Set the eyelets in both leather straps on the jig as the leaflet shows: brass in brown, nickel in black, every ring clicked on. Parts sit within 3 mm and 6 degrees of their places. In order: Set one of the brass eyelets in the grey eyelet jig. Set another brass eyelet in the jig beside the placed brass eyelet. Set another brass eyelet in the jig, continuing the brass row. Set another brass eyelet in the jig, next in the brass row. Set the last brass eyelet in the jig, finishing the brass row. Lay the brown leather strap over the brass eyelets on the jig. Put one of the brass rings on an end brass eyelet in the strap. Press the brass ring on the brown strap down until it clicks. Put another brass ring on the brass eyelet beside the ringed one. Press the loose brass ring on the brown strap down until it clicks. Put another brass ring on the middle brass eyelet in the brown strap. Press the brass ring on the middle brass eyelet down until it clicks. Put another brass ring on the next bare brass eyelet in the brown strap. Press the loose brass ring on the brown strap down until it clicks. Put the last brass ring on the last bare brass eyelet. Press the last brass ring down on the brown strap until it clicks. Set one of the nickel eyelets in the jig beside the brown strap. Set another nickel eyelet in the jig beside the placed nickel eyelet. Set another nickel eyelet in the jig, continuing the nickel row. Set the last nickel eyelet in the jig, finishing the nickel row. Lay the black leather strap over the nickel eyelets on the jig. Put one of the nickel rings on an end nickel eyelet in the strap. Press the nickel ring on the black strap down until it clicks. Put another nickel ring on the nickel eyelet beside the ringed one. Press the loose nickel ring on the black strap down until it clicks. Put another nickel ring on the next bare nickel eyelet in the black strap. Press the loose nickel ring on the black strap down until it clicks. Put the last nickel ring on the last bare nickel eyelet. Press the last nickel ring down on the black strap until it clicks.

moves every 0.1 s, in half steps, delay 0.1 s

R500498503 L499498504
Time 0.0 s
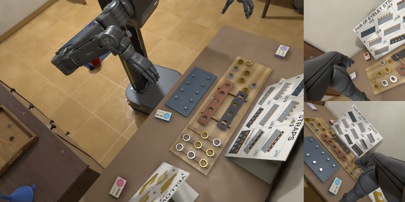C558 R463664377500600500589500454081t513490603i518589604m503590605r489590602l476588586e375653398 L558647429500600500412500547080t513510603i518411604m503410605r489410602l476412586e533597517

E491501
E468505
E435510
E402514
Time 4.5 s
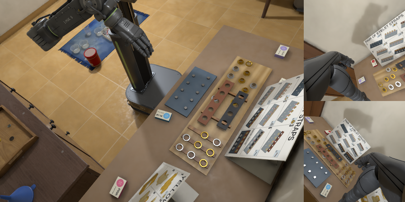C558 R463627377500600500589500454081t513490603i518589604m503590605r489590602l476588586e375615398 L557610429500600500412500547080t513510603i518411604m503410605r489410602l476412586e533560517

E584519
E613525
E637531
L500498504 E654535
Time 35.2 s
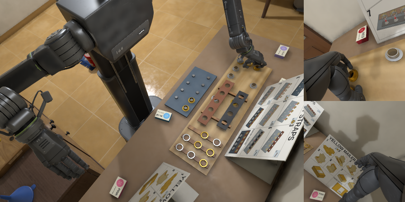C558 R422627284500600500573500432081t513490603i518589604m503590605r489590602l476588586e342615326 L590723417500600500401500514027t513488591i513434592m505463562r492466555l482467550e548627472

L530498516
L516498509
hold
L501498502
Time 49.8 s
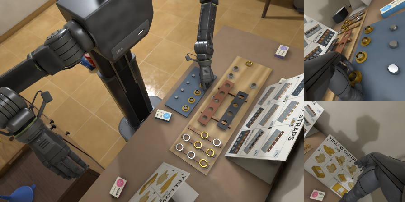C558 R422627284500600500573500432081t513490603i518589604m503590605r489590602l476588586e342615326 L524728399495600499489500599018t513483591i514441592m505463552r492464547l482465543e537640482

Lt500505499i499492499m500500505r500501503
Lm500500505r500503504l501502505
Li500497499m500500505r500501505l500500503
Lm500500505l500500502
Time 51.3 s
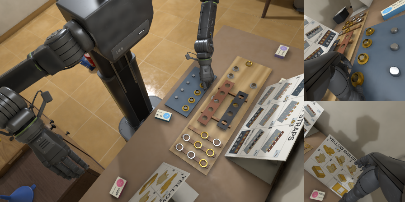C558 R422627284500600500573500432081t513490603i518589604m503590605r489590602l476588586e342615326 L524724399495600499488500599029t513490591i513432592m505463562r492466555l482467550e537638482

L535424450501460497500t500503502
L559438420500450496500
L577462394500444496500
L586480382501442497500t499500500
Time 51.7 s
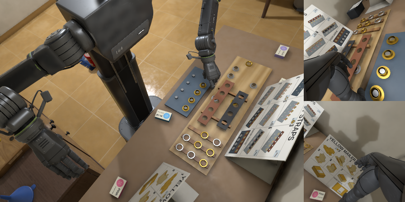C558 R422627284500600500573500432081t513490603i518589604m503590605r489590602l476588586e342615326 L531713390496600499466500594035t513493593i512428594m505463562r492466555l482467550e538637482

L589496379503442497500
L587506381503442497500
L579518393502448495500
L566526409500454496500e490552390
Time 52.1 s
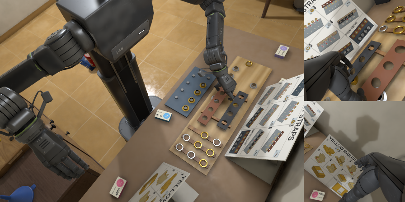C558 R422627284500600500573500432081t513490603i518589604m503590605r489590602l476588586e342615326 L545712370498600500437499578035t513493593i512428594m505463562r492466555l482467550e539649465

L544534436500464496500
L526538462501472497500
L513530482
L504518494499492498500
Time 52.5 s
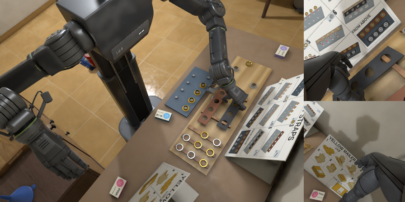C558 R422627284500600500573500432081t513490603i518589604m503590605r489590602l476588586e342615326 L553718360499600500423499564035t513493593i512428594m505463562r492466555l482467550e537657450

L502506499499496498500
hold
hold
hold
L499516503
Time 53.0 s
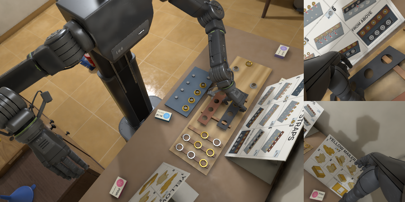C558 R422627284500600500573500432081t513490603i518589604m503590605r489590602l476588586e342615326 L553719359500600500421499561035t513493593i512428594m505463562r492466555l482467550e536659448

L499532503499502498500
L499538503
L499532503
L499520503
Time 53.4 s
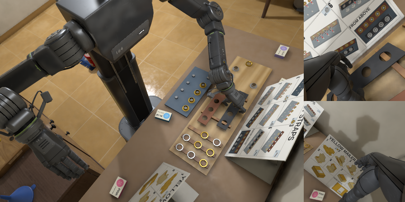C558 R422627284500600500573500432081t513490603i518589604m503590605r489590602l476588586e342615326 L553723359500600500421500562035t513493593i512428594m505463562r492466555l482467550e535660448

hold
hold
L501500502t500498498i500503497
Lt501494497i501505497
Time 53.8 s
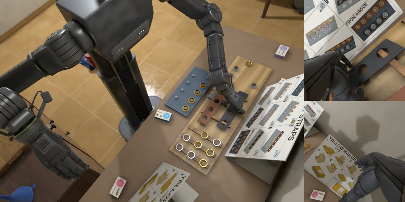C558 R422627284500600500573500432081t513490603i518589604m503590605r489590602l476588586e342615326 L553726359500600500422500562035t513493593i512428594m505463562r492466555l482467550e534661447

L501500502
Lt500495499i500504500
Lt500495499i500505500
Lt499498500i500502500
Lt500495499i501504498m500500498r500500499l500500499
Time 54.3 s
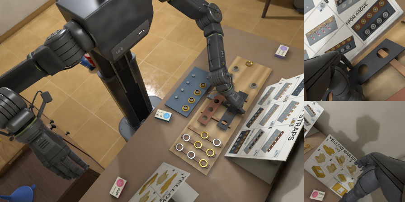C558 R422627284500600500573500432081t513490603i518589604m503590605r489590602l476588586e342615326 L553726359500600500422500562027t513488591i513433592m505463562r492466555l482467550e534661447

Lm500500497r500500497l500500498
Li501505499
Lm500500497l501500498
Lm500500497r500500498l501499498
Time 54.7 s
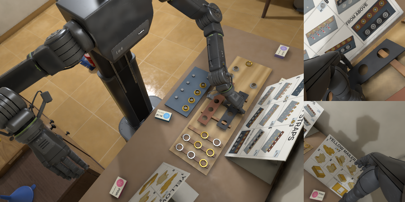C558 R422627284500600500573500432081t513490603i518589604m503590605r489590602l476588586e342615326 L553726359500600500422500562025t513487590i513434591m505463560r492466553l482467548e534661447

Lr500499498
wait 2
L501498502
L506490498
L511482494
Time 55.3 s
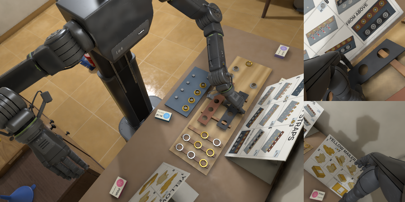C558 R422627284500600500573500432081t513490603i518589604m503590605r489590602l476588586e342615326 L553726359500600500422500562025t513487591i513434591m505463557r492465551l482466546e534661447

L517484487
L520494486t501495499i500506499m500500499r499500499l500500499
L517502487
L509506495i500505499m500500498r500500499l500500499
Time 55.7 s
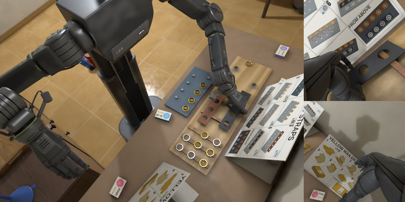C558 R422627284500600500573500432081t513490603i518589604m503590605r489590602l476588586e342615326 L556724357500600500422500562025t513487591i513434591m505463557r492465551l482466546e535660446

L504506499t500498500i501502500m500500501
L501504502t499501500i500499500m500500501r501500501l500500501
Lt498502500i500498500r500500501
Li500497499
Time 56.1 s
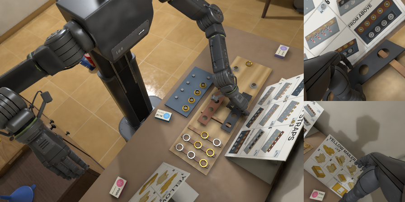C558 R422627284500600500573500432081t513490603i518589604m503590605r489590602l476588586e342615326 L557725356500600500422500562025t514487591i513434592m505463556r492465550l482466545e535660444

Lt500505502i500495502m500500502r500500502l500500501
Lt500505503m500500504r500501502l500500501
Li499497503m500500504r500501504l500500501
Lm500500503r500501502l500500501
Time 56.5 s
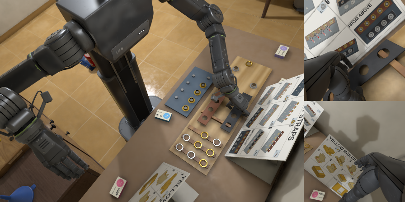C558 R422627284500600500573500432081t513490603i518589604m503590605r489590602l476588586e342615326 L557725356500600500422500562030t513490592i513430592m505463558r492466551l482466546e534660444

Lt500501500m500500502r500500502l500501503
hold
Lr500500501
L499496503
L499482503
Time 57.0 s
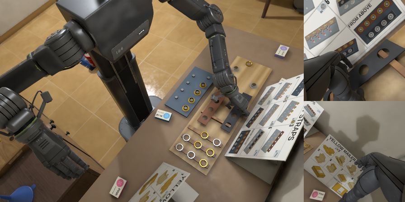C558 R422627284500600500573500432081t513490603i518589604m503590605r489590602l476588586e342615326 L557725356500600500422500562034t513493593i512428595m505463562r492466555l482467550e534660444

L499464503
L501446502
L499438503e521476509
L499440503
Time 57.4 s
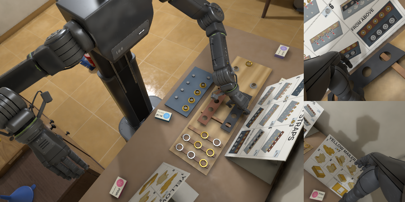C558 R422627284500600500573500432081t513490603i518589604m503590605r489590602l476588586e342615326 L557720356500600500422500562034t513493593i512428595m505463562r492467555l482467550e536659445

L501450502
L501468502
L501484502
hold
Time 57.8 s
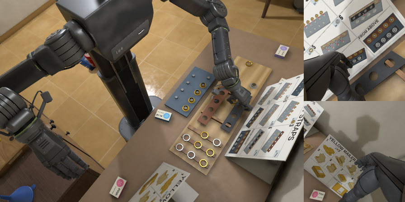C558 R422627284500600500573500432081t513490603i518589604m503590605r489590602l476588586e342615326 L557712356500600500422500562034t513493593i512428595m505463562r492467555l482467550e538656446

hold
hold
L499504509500514500500t500498498i500503497
L499508515500530500500t501494497i501505497
L500514522500548500500
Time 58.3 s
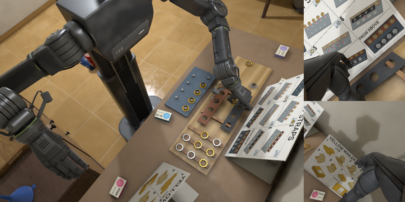C558 R422627284500600500573500432081t513490603i518589604m503590605r489590602l476588586e342615326 L557711356500600500422500563034t513493593i512429594m505463562r492467555l482467550e539655447

L501516525498558501500i500504499
L502520529498566501500t500495500i500505500
L501520532498572501500i500505500
L499522532500576500500t500496500i501505500
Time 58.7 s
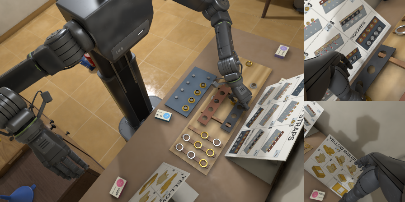C558 R422627284500600500573500432081t513490603i518589604m503590605r489590602l476588586e342615326 L557714360500600500445500583025t514487590i513434592m505463562r492467555l482467550e541651453

L502520533500576500500i500505500
L502520533498576501500i501505500
L504520533498574501500t500499500i500505500
L505520530498572501500t500504500i501505500
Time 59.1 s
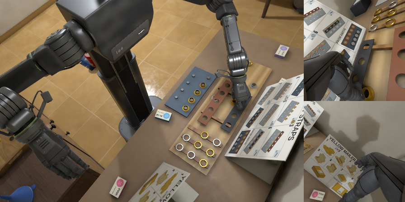C558 R422627284500600500573500432081t513490603i518589604m503590605r489590602l476588586e342615326 L557718365500600501485499599018t514483591i514441592m505463562r492467555l482467550e546643455

L504518528500568500500i501505500
L503516525498562501500i501505500
L499512520498552501500i501505500
L497508514498536501500i500505500
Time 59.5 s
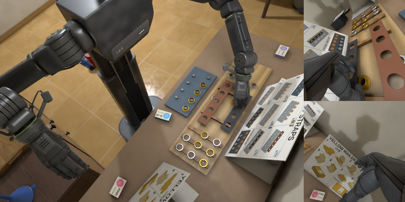C558 R422627284500600500573500432081t513490603i518589604m503590605r489590602l476588586e342615326 L558721369501600501520499598018t513486591i515446592m505463562r492467555l482467550e547641453

L498502507i500505500
Li500505500
Li501505500
Li501505500
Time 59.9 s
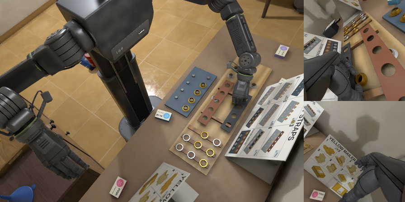C558 R422627284500600500573500432081t513490603i518589604m503590605r489590602l476588586e342615326 L557723371500600500539500592016t513487591i515452592m505463562r492467555l482467550e547643452

Lt500498500i500501499
Lt500495499i500503498m500500499r500499499l501500499
Lt500495500i500502500m500500501r500500501l501500500
Lt500495500
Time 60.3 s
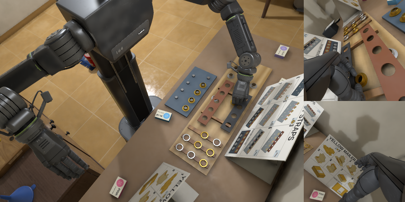C558 R422627284500600500573500432081t513490603i518589604m503590605r489590602l476588586e342615326 L557723371500600500539500592012t513485590i516456591m505463562r492467555l482467550e547643452

Lt501495501m500500501
Lt501495500
Lt501495500
Lt500495500
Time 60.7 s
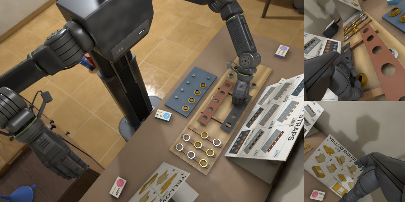C558 R422627284500600500573500432081t513490603i518589604m503590605r489590602l476588586e342615326 L557723371500600500539500592005t514478591i516458592m506463563r492467556l483467550e547643452

Lt500495500
L500500500t500495500
L503502497t500494500
Lt500494500
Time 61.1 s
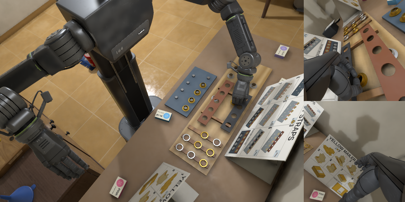C558 R422627284500600500573500432081t513490603i518589604m503590605r489590602l476588586e342615326 L557723371500600500539500592000t514473591i516458592m506463563r492467556l483467550e547643452

Lt500494500
Lt500495500
L499500503t500499499i500501499
L499506503t501497498i501503498m500500498r499499498l500500499
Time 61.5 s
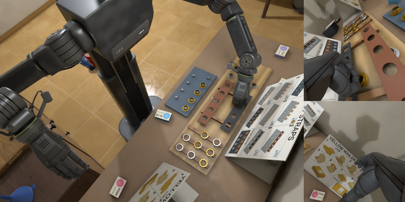C558 R422627284500600500573500432081t513490603i518589604m503590605r489590602l476588586e342615326 L558723371500600500539500592000t514467591i516457592m506463563r492467556l483467550e547643451

L499512503m500500497r500500498l500500498
L500516500r500500497
L500516500m500500497l500500498
L501514502r500500498
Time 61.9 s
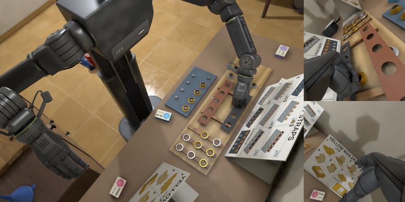C558 R422627284500600500573500432081t513490603i518589604m503590605r489590602l476588586e342615326 L558724371500600500539500592000t515467591i517458592m506463560r492466554l482467549e546644451

L498510501m500500498r500499498l500499498
L489504498
L479502495t500497498i500503498
L469502491t501494497i501505497m500500499r499499499e504496494
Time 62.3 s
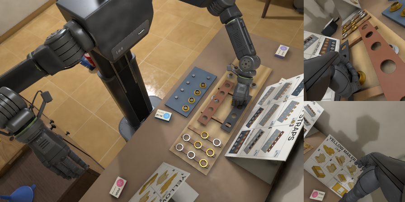C558 R422627284500600500573500432081t513490603i518589604m503590605r489590602l476588586e342615326 L558726370500600500539500592000t515467591i517458591m506463558r492466551l482466546e546645450

L465502488t501493496i501506496m500500498r499499498l500500498
L463500488m500500497
L466500489i499505497r500500498
Lm500500498r500499498l500499498
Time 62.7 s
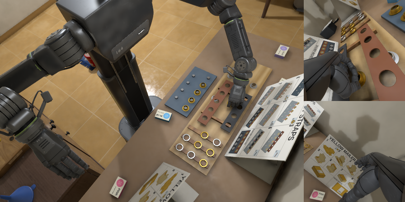C558 R422627284500600500573500432081t513490603i518589604m503590605r489590602l476588586e342615326 L554726369500600500539500592000t514466590i518459590m506463556r491465550l482466545e546644450

L490498497m500499498
L498492501r500499498
L499484503
L498478505t501498498i500501498m500500501r500500501l500500501
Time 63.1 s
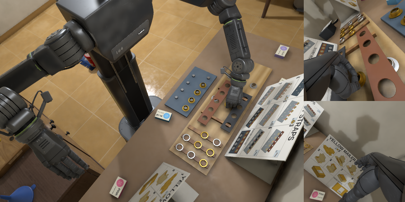C558 R422627284500600500573500432081t513490603i518589604m503590605r489590602l476588586e342615326 L550726368500600500539500592000t514466590i516458591m506463553r491464548l482465543e546644449

L496476506t501499499i500499499m500501504l501503503
L496482506t501507501i499490501m500500506r500503506l501502506
L498490505t500513502i498484501m500501504r500502506l500501504
Lt499517502i497481501r500501505l500500502
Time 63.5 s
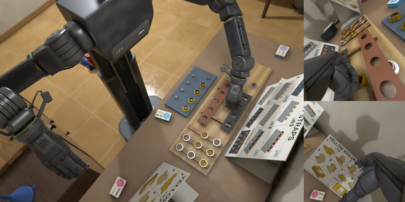C558 R422627284500600500573500432081t513490603i518589604m503590605r489590602l476588586e342615326 L550723368500600500539500592000t514467590i516456591m506463556r492465549l482467545e547642451

Lt499516501i498483500m500500504r500499503l500500501
Lt499511501r500500502l501501502
Lt499506499l500500501
Ll500500502
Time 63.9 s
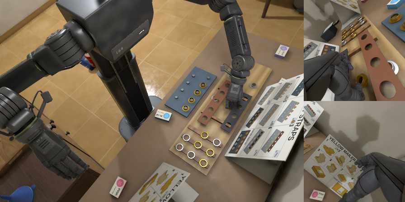C558 R422627284500600500573500432081t513490603i518589604m503590605r489590602l476588586e342615326 L550723368500600500539500592024t513486592i513435592m506463561r492466555l482467548e547642451

hold
hold
L500518504
L500536506501500502500t501497500i500503500
L500542504t501495500i500505500
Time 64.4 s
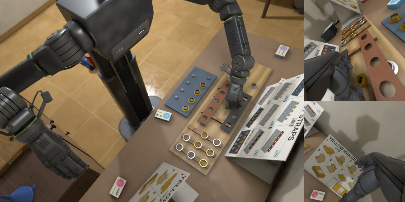C558 R422627284500600500573500432081t513490603i518589604m503590605r489590602l476588586e342615326 L550723368500600500539500592027t513488591i513433591m506463562r492466556l482467550e547642451

L501534504
L501522502i501505500
Li501505500
Lt500499500i501505500
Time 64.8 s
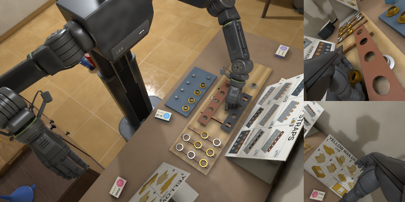C558 R422627284500600500573500432081t513490603i518589604m503590605r489590602l476588586e342615326 L550729369499600500539500592021t514484591i514438592m506463562r492466556l482467550e545646449

L500502504t499504500
Li500505500
L500500504t500498500i500501500
Lt500494499i500503499m500500499r500500498l501500498
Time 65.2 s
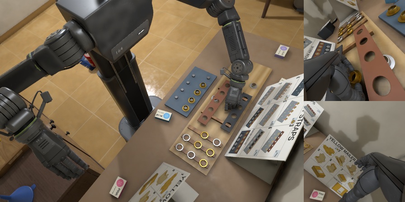C558 R422627284500600500573500432081t513490603i518589604m503590605r489590602l476588586e342615326 L550729368499600500539500592020t513485590i514442591m506463562r492466556l482467550e545646449

L500498504t501494499m500500497
L499492503t501495499i501504499r500500497
L501484502m500500497l500500498
L501468502t500496499i501506498m500500497r500500498l500500498
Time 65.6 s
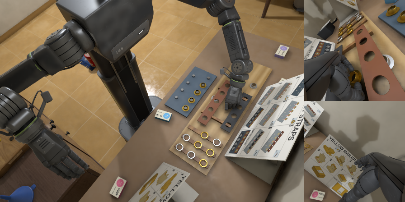C558 R422627284500600500573500432081t513490603i518589604m503590605r489590602l476588586e342615326 L550729369499600500539500592018t514483591i514441591m506463560r492466554l482467549e545646450

L499452503500498500500t500494498i501508497r500500498
L497436508500484500500m500500497r500500498l501500498
L493426520500468500500e520444548
L481428550500450500500t499493498i501509497m500500498r500500498l500499498e511436579
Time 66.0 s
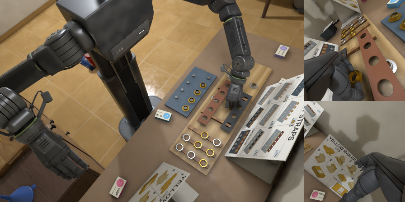C558 R422627284500600500573500432081t513490603i518589604m503590605r489590602l476588586e342615326 L550723369500600500537500593017t514482591i514441592m506463557r492467551l482467546e547642452

L464440584500438500500m500500498r500500498
L449460614500428500500
L439478628498422501500
L440496634498420501500m500499499r500499499l500499499
